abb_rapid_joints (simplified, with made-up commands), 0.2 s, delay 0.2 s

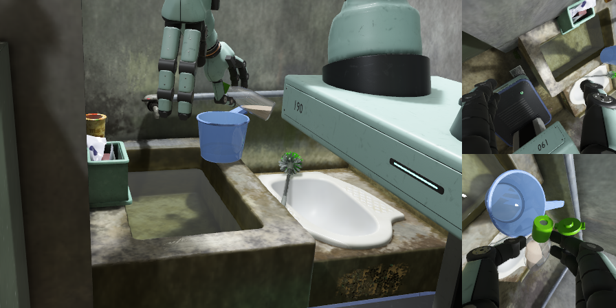R joints 44 45 -38 102 119 -31 -37, 78 -834 219, -55 -43 -72, -49 -54 69, 41, tips 0 -34 176, 15 26 178, -15 32 177. L joints -59 48 -10 106 6 39 94, 349 -247 369, -7 -27 -96, -41 -87 28, 152, tips 0 92 177, 15 -91 178, -15 -91 178. Torso joints 308. Camera 532 574 526, -29 -90 -32, -96 29 5
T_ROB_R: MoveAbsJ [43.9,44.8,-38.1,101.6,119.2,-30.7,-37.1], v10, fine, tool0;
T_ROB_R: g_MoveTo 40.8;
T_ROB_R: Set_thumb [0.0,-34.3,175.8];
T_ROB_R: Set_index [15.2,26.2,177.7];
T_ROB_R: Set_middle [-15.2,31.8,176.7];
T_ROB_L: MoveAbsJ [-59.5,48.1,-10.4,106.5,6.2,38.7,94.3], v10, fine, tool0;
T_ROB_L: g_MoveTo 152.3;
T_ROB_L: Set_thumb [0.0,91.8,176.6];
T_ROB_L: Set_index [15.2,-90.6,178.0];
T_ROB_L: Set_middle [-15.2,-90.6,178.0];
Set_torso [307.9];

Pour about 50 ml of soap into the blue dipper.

T_ROB_R: MoveAbsJ [44.3,61.1,-38.7,86.6,136.3,-54.6,-32.4], v400, fine, tool0;
T_ROB_R: g_MoveTo 26.1;
T_ROB_R: Set_thumb [0.0,-16.7,170.4];
T_ROB_R: Set_index [15.2,8.3,171.7];
T_ROB_R: Set_middle [-15.2,21.1,173.8];
T_ROB_L: MoveAbsJ [-59.4,46.6,-11.5,107.9,5.1,39.8,93.7], v30, fine, tool0;
T_ROB_L: Set_thumb [0.0,91.5,176.7];
